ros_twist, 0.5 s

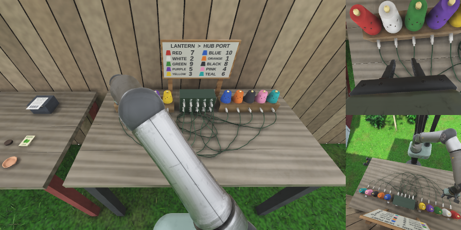R 626 378 131, 34 1 -94, 1 -100 -1, 44. Base. Head 0 46. Camera 13 150 703, 70 0 -72, 0 -100 0

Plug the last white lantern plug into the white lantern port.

twist: {linear: {x: -0.135, y: -0.059, z: 0.117}, angular: {x: -0.01, y: -0.01, z: 0.00}}
gripper: {position: 0.085}
cmd_vel: {linear: {x: 0.000, y: 0.000}, angular: {z: 0.000}}
head: {pan: 0.00, tilt: 0.00}
